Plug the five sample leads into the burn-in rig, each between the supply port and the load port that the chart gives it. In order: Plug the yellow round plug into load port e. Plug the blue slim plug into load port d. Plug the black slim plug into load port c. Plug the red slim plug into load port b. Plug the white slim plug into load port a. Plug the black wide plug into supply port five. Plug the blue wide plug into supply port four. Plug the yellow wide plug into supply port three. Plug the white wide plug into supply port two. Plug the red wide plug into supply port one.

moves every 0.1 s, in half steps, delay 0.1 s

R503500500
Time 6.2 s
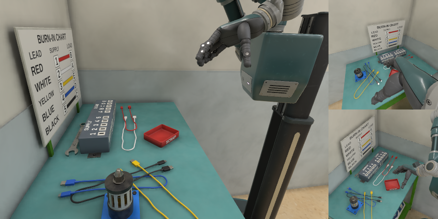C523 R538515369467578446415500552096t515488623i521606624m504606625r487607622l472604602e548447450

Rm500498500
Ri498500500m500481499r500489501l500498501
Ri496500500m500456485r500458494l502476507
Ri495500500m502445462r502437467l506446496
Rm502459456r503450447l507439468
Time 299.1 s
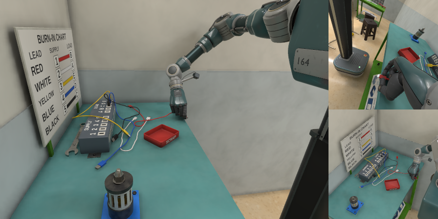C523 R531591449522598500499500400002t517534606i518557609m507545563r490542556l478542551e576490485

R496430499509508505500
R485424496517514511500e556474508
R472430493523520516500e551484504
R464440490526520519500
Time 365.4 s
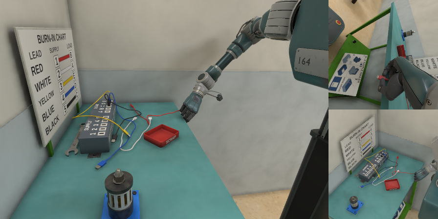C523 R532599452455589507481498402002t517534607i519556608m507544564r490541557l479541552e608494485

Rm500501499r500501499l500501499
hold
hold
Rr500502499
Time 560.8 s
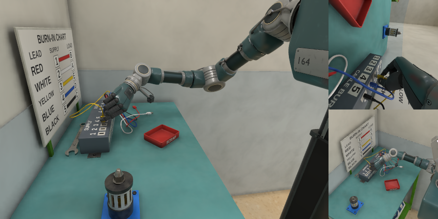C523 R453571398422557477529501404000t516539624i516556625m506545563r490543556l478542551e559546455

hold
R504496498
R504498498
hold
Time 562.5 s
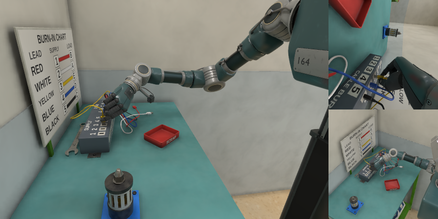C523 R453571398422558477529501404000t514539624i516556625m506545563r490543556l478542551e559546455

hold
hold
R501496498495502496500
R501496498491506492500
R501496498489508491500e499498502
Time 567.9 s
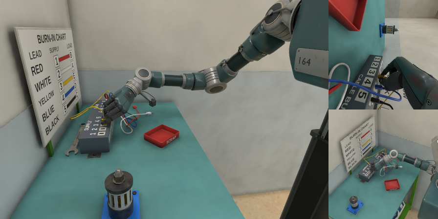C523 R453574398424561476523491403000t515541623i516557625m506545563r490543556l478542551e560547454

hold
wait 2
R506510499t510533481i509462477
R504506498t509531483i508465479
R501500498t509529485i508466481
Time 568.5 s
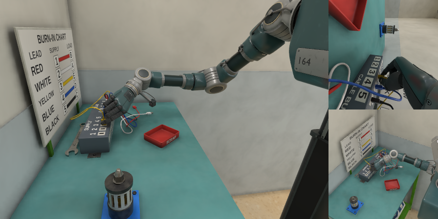C523 R453574398424561476523491403000t515541623i516557625m506545563r490543556l478542551e560547454

R501496498t508528486i507468482
R501496498t508528486
R503494500t507528486i507469483
Rt507527487i507470484
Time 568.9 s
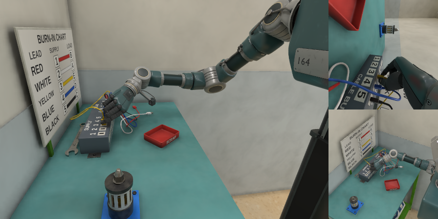C523 R453574398425562477523491403000t516540624i516556625m506545563r490543556l478542551e559547454

hold
hold
Rt503514495i503484494
R503498500t500501500i500501500
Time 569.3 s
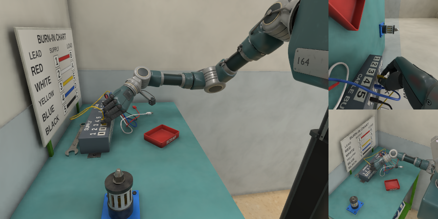C523 R453574398425562477523492403000t517540624i516556625m506545563r490543556l478542551e560547454

Rt500499500
Ri499501500
R506494499t500498499i499501499
R510488501t500497499i500502499
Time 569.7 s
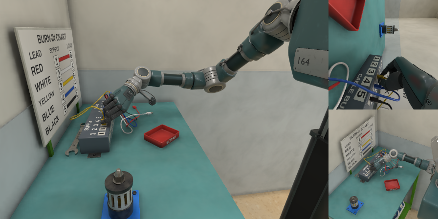C523 R453574398425562477523492403000t517538624i516559625m506545563r490543556l478542551e560547454

R517480501
R523472504
R526458506504496493500t500498501m500500502r500499501l500499501
R527442505507494485500t499498501i499500501m500499505r500499502
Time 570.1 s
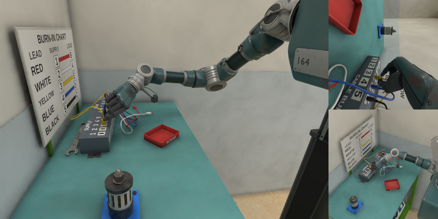C523 R456570399425562477523492403002t517535623i516560624m506545563r490543556l478542551e562545457

R527422505512492479500t499498501m500499504r500498506l501498505
R526410503515488473500m500499507r500499504l501499504
R524406502516486469500r501498504l501499506
R520412501516488469500t499500500m500500505r500498503
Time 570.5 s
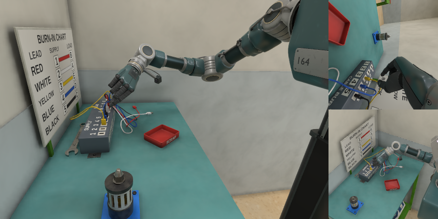C523 R462556401436573479527496404004t516533624i515561626m506543568r490541561l478540555e557535464

R516428500515490473500r500499503l501500503
R513444500512492479500m500500502
R508468499507494488500r500500502l500500501
Rr500501502
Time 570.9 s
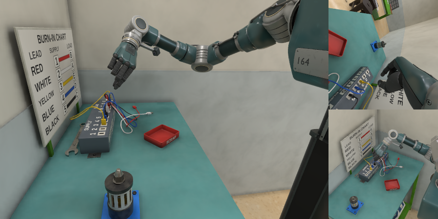C523 R466540402453587484534501406004t515533624i515561626m506543573r490539564l479539559e545524463

hold
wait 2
Ri500501500
Rt500495501i499507501
Rt500482503i499521503
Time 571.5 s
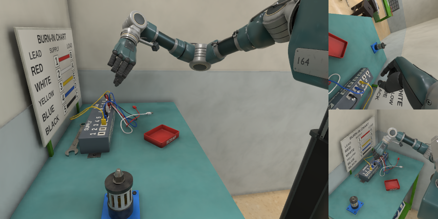C523 R466540402454587484535501406004t515533624i515561626m506543574r490540566l478539559e545524462

Rt500466501i499535500
Rt500462498i500536497
Rt500472496i501524496
hold
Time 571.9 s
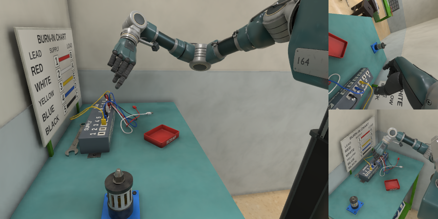C523 R466540402454587484535501406060t515496625i514599625m506543574r490540566l478539559e545524462

hold
hold
R503494497t501502501i500497501
R504492498t500508501i499492501
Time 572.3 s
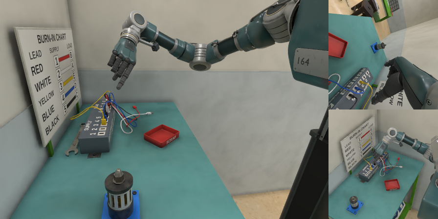C523 R466540402454587484535501406070t515488623i515604624m506543574r490540566l478539559e545524462

R504492498t500511501i500488501
R503496500t500513501i500490500
R501498498i500495498
Ri500494490
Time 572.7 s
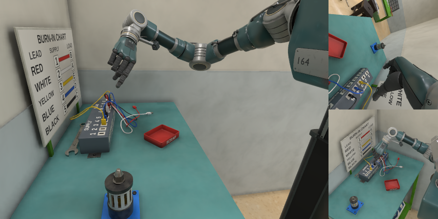C523 R466539402454587484535501406050t515501627i515590626m506543574r490540566l478539559e545524462

Rt500501497i501489483
Rt500505493i501490484 B500497500
Rt500510486i501491491 B500489501
Rt500510484i501490497 B499478502
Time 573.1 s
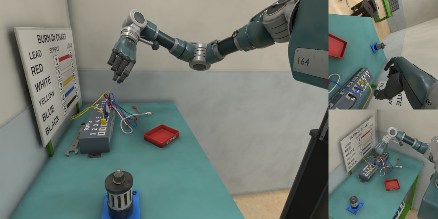C523 R466539402454587484535501406040t515506623i516578610m506543574r490540566l478539559e545524463

Rt501510488i501494499 B499471502
Rt501510494i501495500 B499472502
Rt501510498 B499480501
Rt500502499i501495499r500500499
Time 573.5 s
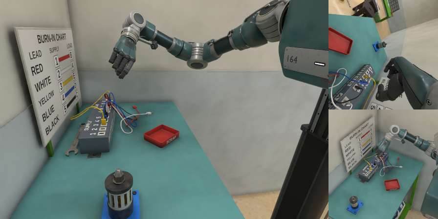C523 R464539414454587484535501406020t516521607i517569608m506543574r490540566l478539559e542524474

Rt500499500i500499500r500500501
Rt501500500r500500501
Rt500502500i500498500r500501500
Rt500508498i501493497m500500498r500500497l501500498
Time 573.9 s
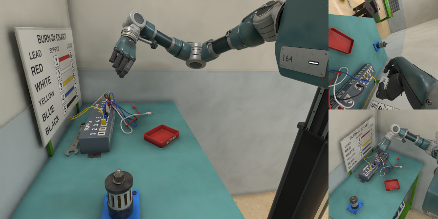C523 R464539413454587484535501406018t517522606i518567607m506543574r490540566l478539559e542524474

Rt500502500i500501500m500501500r500500499l501500500
Rr500500501
Ri499505502l500500501
Rm500500501
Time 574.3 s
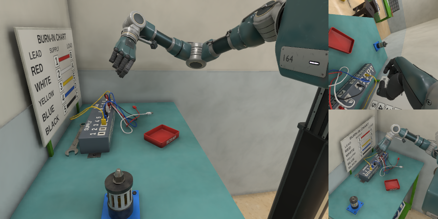C523 R464539414454587484535501406013t517527606i518566607m506544573r490540565l479539559e542524474

hold
hold
R504500498
R505506497503498497500
R507516495504494493500e493496496
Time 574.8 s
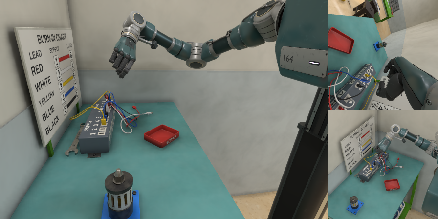C523 R464539414454588484535501406015t517526606i517568608m506544574r490541566l479539559e542524474

R508526494506492487500e488490495
R511534496507490482500e484486494
R515542497511488478500e480484493
R519548503513486475500e478482492
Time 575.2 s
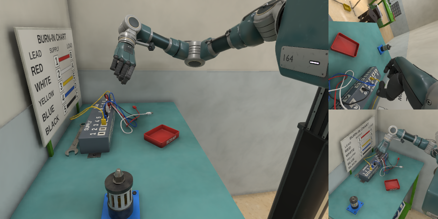C523 R466546413465593485541501409015t517526606i517568608m506544574r490541566l479539559e540522473

R522550508515486473500e476478491
R526548516517484470500e475474489
R526546525518484469500e473472488
R527542533518486466500e473470488
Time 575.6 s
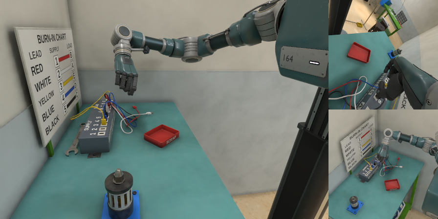C523 R472558418489599496553502415015t517526606i517568608m506544574r490541566l479539559e534516471

R527536543520488467500e475466489
R527526552520490467500e473464488
R527516559520494470500e475466489
R523508563519496471500e479466490
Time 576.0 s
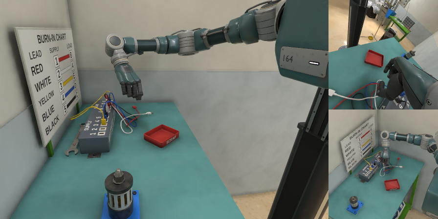C523 R478564429513599510558500419015t517526606i517568608m506544574r490541566l479539559e529509469

R520500566517498473500e482466490
R517492564518500476500e485468490
R515488560517502480500e488468493
R515484554514502483500e490474494
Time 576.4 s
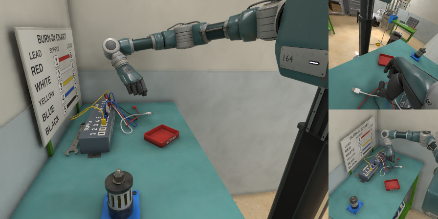C523 R481563442529594520559499419015t517526606i517568608m506544574r490541566l479539559e527504468

R513482547512502486500e488478493
R510482537509502489500e492484494
R508484528506502492500e494490495
R507490516505502494500e491492492
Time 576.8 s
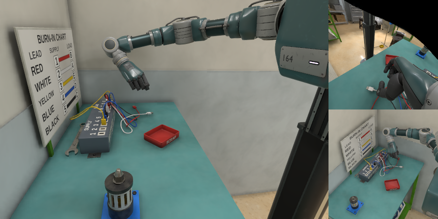C523 R484559452538589526557500418015t517526606i517568608m506544574r490541566l479539559e526498468

R505494507e491496492
R503498500
hold
hold
hold
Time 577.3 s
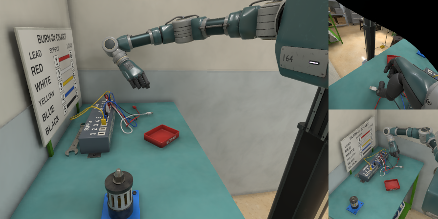C523 R484559454540588527556500417015t517526606i517568608m506544574r490541566l479539559e525497468

hold
hold
R505498497
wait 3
R503522500
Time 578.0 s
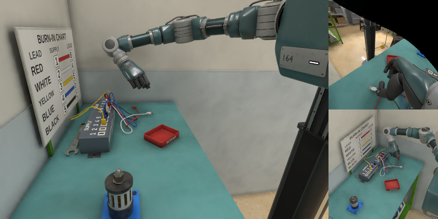C523 R484559454540588527556500417015t517526606i517568608m506544574r490541566l479539559e525497468

R504546498
R503568497
R503578497
R504580498
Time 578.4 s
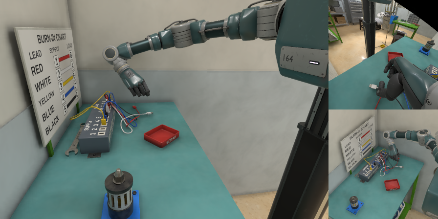C523 R484569454540587527556500417015t517526606i517568608m506544574r490541566l479539559e524501466

R504574498
R501558498
R503542497
R504520498
